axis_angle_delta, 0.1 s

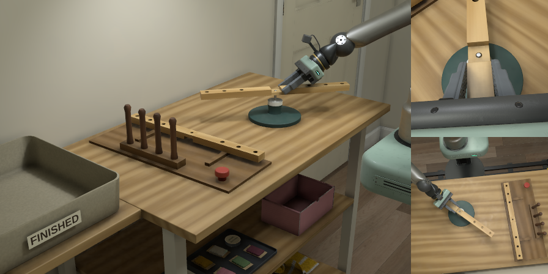R 509 -24 101, 53 61 -59, 76 -65 0, 32. Base. Camera -408 1398 687, 60 -68 -41, -75 -66 -2

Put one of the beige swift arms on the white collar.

position: 0.0 0.0 -0.2; rotation: 0.83 -0.54 0.14 0.1; gripper: 2.2
base: 0.0 0.0 0.0
